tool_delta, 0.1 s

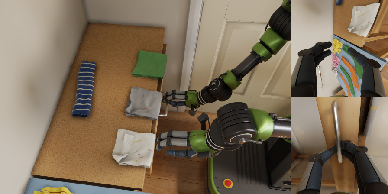R 58 1013 688, -99 8 9, -8 -100 1, 0, tips 0 -5 143, 12 0 144, -12 0 143. L 36 737 333, -84 53 12, 52 85 -8, 40, tips 0 29 145, 12 -28 147, -12 -28 146. Base. Camera 1697, -2 82 57, 100 3 0

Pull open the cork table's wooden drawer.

R501501494500500500500t500523486i500485491m500486492 L500500499500500500501t500501500i500500500m500499500
